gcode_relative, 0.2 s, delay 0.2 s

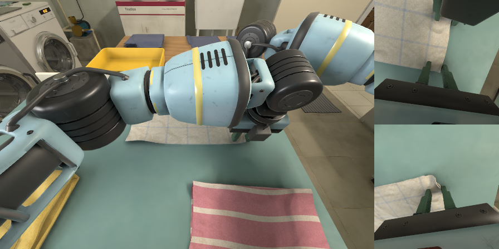R 602 -147 813, -3 4 -100, -1 -100 -4, 26. L 492 -149 815, 23 2 -97, 0 -100 -2, 28. Base. Head 0 48. Camera 239 0 1148, 67 0 -74, 0 -100 0

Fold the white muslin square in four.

T1 G91 G1 X0.1 Y2.3 Z0.0 A0.0 B0.0 C0.2 S19.1
T2 G91 G1 X0.2 Y2.4 Z0.1 A0.0 B0.0 C0.0 S20.6
